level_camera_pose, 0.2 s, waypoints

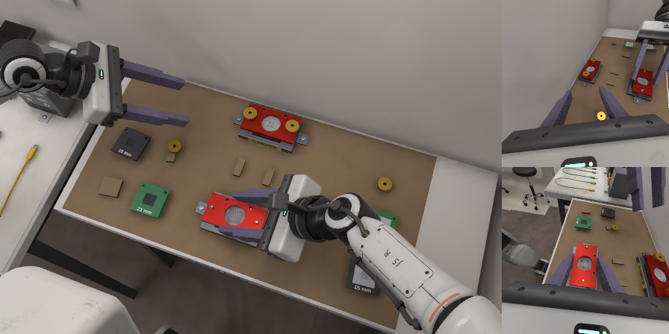R -60 802 241, -68 69 25, 34 -1 94, 55. L -158 729 430, 76 64 12, 16 0 -99, 67. Camera 844, -4 92 38, 100 4 0
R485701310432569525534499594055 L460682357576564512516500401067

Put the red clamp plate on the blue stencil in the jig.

R485701310432569525534499594045
